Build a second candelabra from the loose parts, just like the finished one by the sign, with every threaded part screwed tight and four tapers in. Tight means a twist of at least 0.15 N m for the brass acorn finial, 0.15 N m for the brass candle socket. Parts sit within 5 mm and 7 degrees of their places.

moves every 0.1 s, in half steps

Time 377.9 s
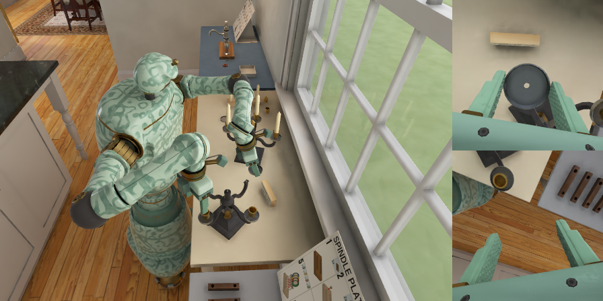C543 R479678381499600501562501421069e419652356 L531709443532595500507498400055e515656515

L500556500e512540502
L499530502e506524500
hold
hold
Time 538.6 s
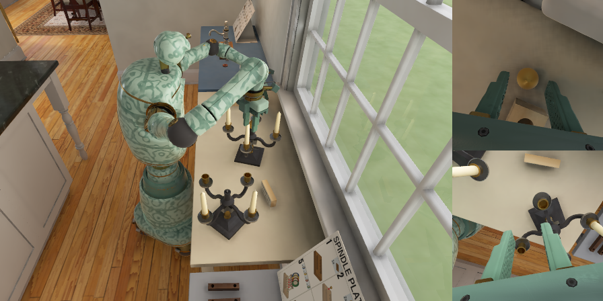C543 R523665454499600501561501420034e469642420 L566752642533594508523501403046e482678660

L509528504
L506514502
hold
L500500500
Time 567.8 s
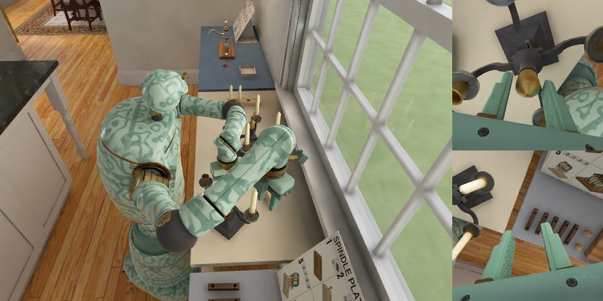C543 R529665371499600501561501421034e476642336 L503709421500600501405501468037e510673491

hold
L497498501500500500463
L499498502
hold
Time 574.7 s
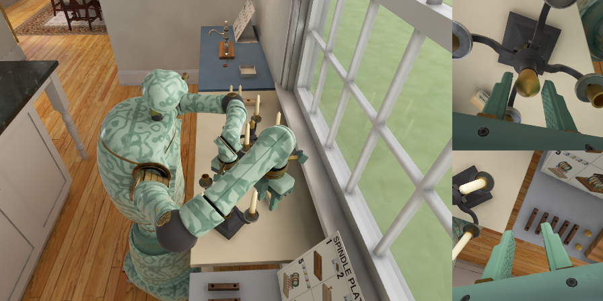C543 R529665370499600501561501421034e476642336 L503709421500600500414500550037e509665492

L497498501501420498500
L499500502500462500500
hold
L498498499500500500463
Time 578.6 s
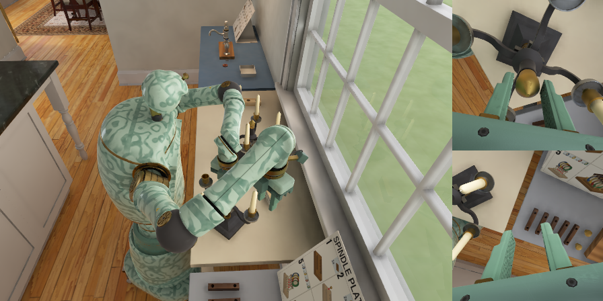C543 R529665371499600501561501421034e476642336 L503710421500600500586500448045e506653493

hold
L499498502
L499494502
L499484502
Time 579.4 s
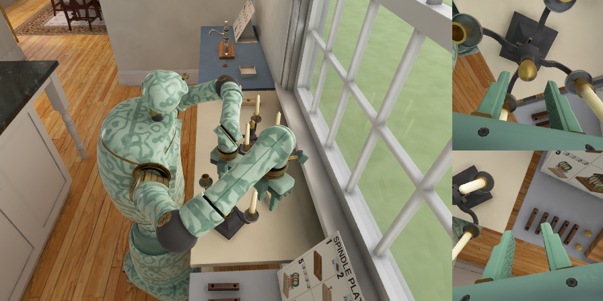C543 R529665370499600501561501421034e476642336 L503697421500600500586500449044e503646494

L509414527500498500492
L517424551500496500500
L521440573500494500500
L527456590500490500500
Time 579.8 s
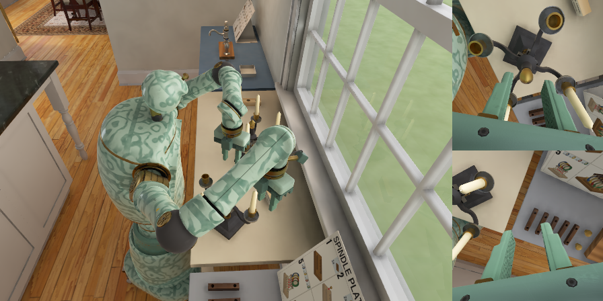C543 R529665370499600501561501421034e476642336 L507682433500600500588500452036e500637503

L532470600500486500500
L534480605502482501500
L532486607502480501500
L531488608502480501500e492504593
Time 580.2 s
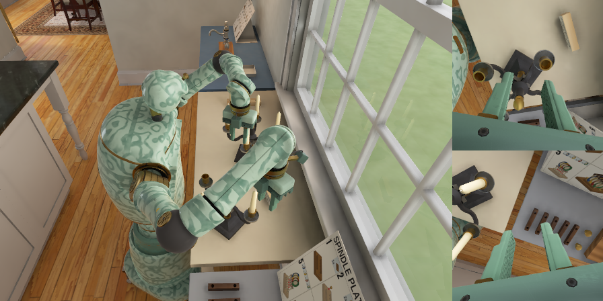C543 R529665370499600501561501421034e476642336 L514678455500600500593499464036e500635523

L531490608502482501500
L528494610502482501500
L526496609502480501500
L526498611502480501500
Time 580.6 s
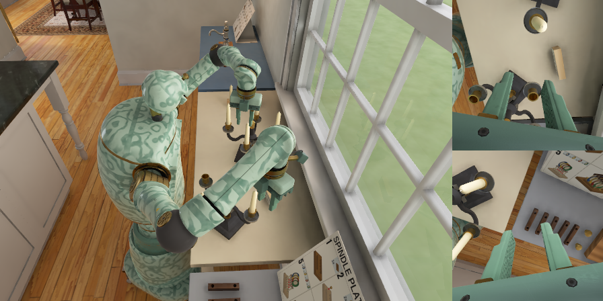C543 R529665371499600501561501421034e476642336 L520676478500600500597500477036e496636543

L523498612502480501500
L521498611502480501500
L519500612502480501500
L514502613502482501500
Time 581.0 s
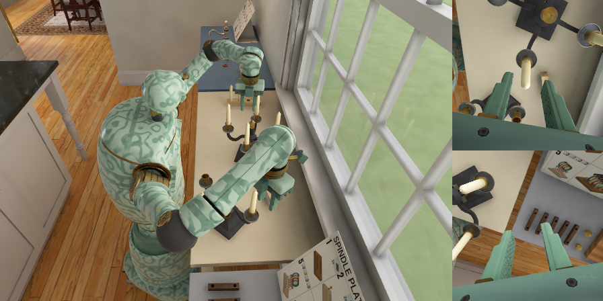C543 R529665371499600501561501421034e476642336 L525676501500600499600500491036e487639559

L512502612503482499500
L510502613503480499500
L508502612502480501500
L505500614502480501500
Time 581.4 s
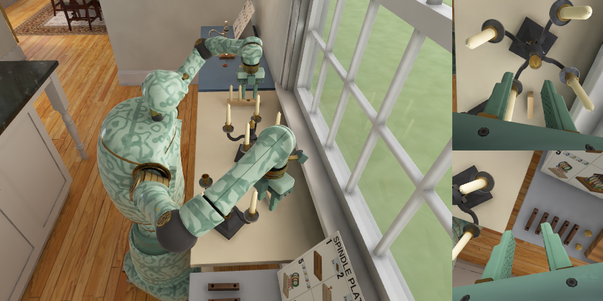C543 R529665371499600501561501421034e476642336 L527676525500600499600500505036e477642571

L501500614502480501500
L498502615502482501500
L495502614502482501500
L493502613504480500500
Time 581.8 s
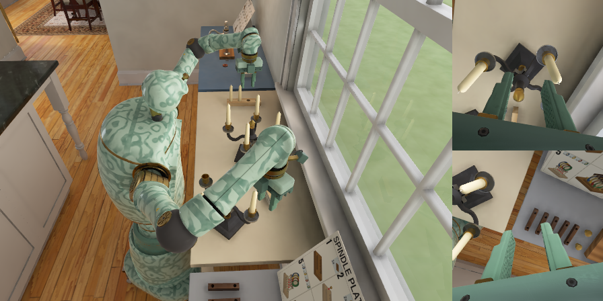C543 R529665371499600501561501421034e476642336 L527676549500600499598500519036e467645579

L488502613504480500500
L486502613502482501500
L485502612502482501500e469518520
L482504613502480501500e471520519
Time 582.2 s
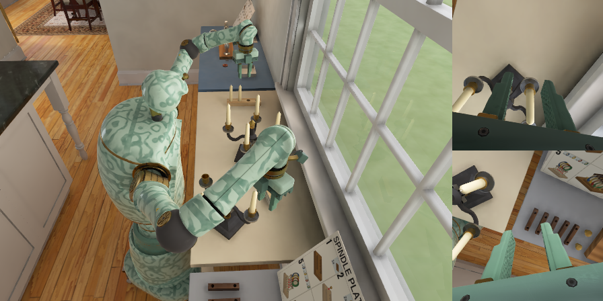C543 R529665371499600501561501421034e476642336 L524676572500600499595500532036e459649585

L478508612504480501500e475520516
L476512611504480501500e480520514
L474514610502480501500
L473516609502480501500
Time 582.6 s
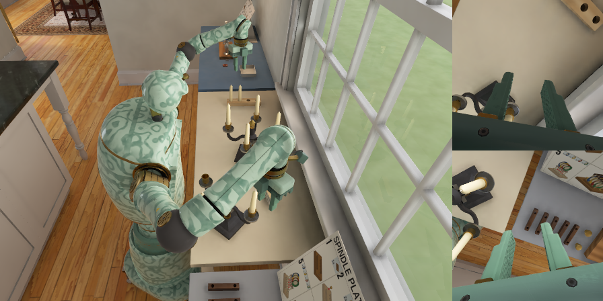C543 R529665371499600501561501421034e476642336 L520678595500600499589500545036e454653588

L470520611504480501500
L471524609504480501500e497518507
L470530606504482501500e502520507
L468538604504482501500e507518505
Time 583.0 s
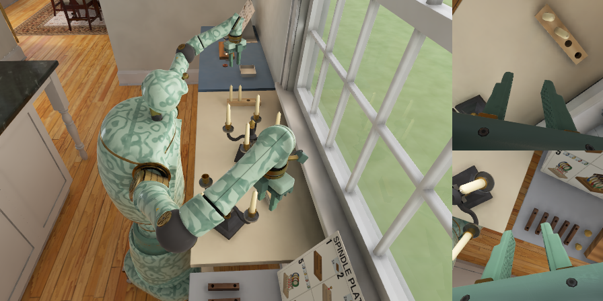C543 R529665371499600501561501421034e476642336 L514684618500600499582500557036e453656589

L471548598504480501500
L472558588502480501500
L476572574502484501500
L481588555504488501500
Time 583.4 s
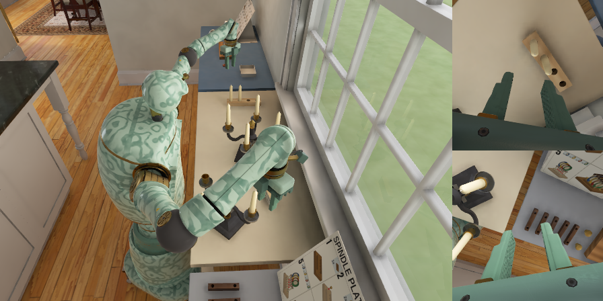C543 R529665371499600501561501421034e476642336 L509697634500600499574501567036e455661590

L489596534504492501500
L495596518
L497584507503498499500
L497560503
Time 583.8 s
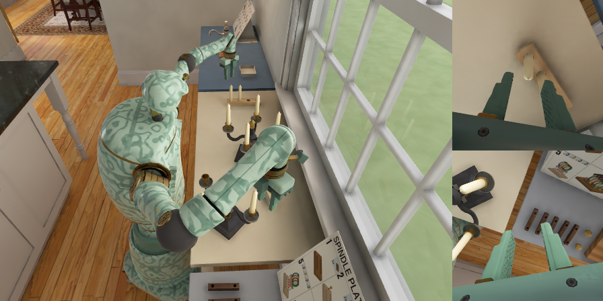C543 R529665371499600501561501421034e476642336 L508716638499600500572501569036e452670592

L497534501
L500514500
hold
hold
hold
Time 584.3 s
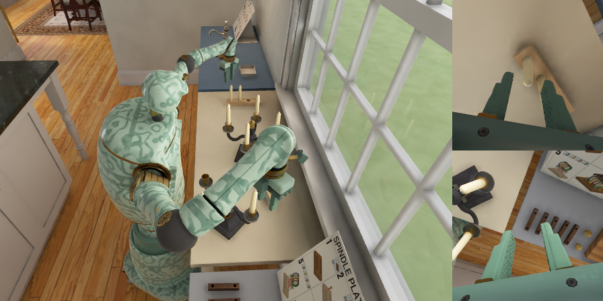C543 R529665371499600501561501421034e476642336 L508719638500600500572500569036e451672593

L504506495e502488501
L511514494e504490500
L514530491
L512548492
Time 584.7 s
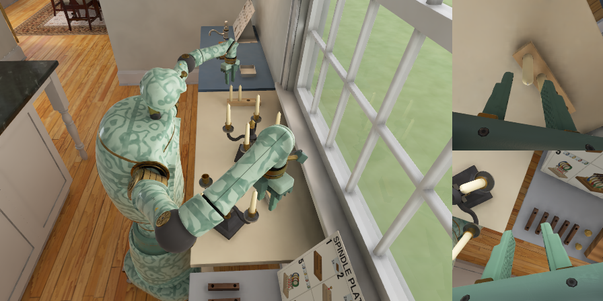C543 R529665370499600501561501421034e476642335 L510723636500600500572500569036e452671592

L510556495
L503558499
L498554499
L498546499
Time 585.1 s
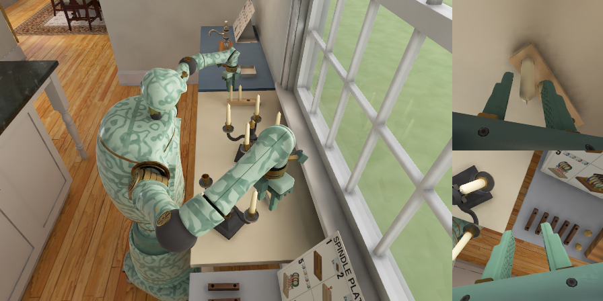C543 R529665371499600501561501421034e476642335 L511735636499600500572501569036e453674593

L500532500
L500518500
hold
hold
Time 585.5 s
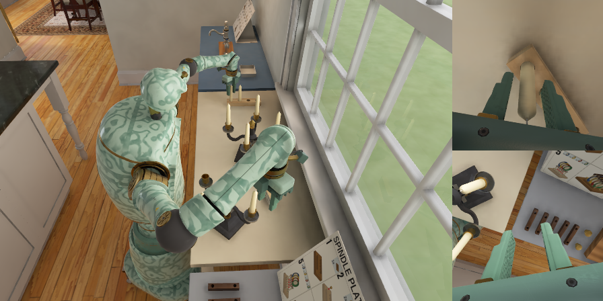C543 R529665371499600501561501421034e476642335 L511740636500600500572500569036e454676593

hold
hold
L498500499500500500478
hold
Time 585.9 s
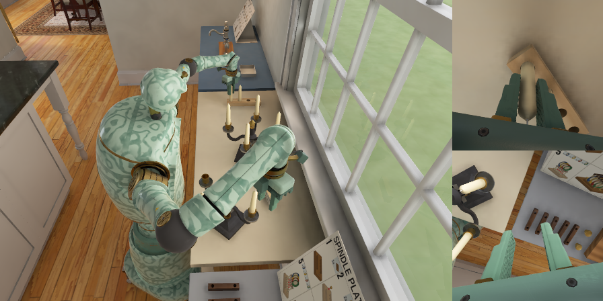C543 R529665371499600501561501421034e476642335 L511740636500600500572500569018e454676593

hold
hold
L500494500
L500486500
L500472496
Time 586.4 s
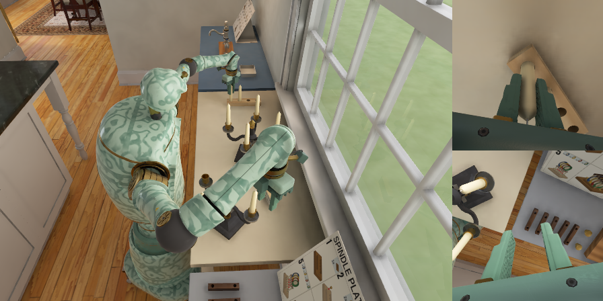C543 R529665371499600501561501421034e476642335 L511739636500600500573500569017e453676593

L499458485
L500450466
L503446441
L506448423
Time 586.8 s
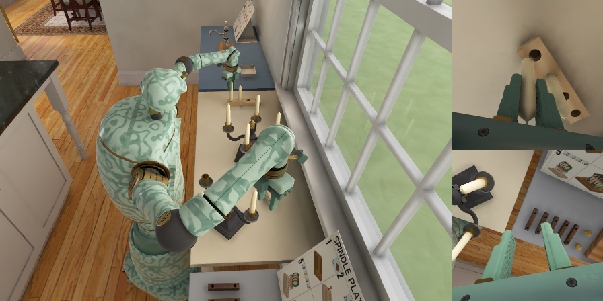C543 R529665371499600501561501421034e476642335 L512729629500600501573499569017e447674594

L506452412
L505456410
L504460413
L504468429
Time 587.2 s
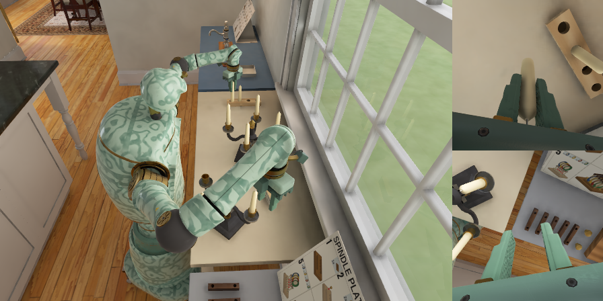C543 R529665371499600501561501421034e476642335 L513720611500600501572499569017e442675594

L502478451
L500488472
hold
L499498497
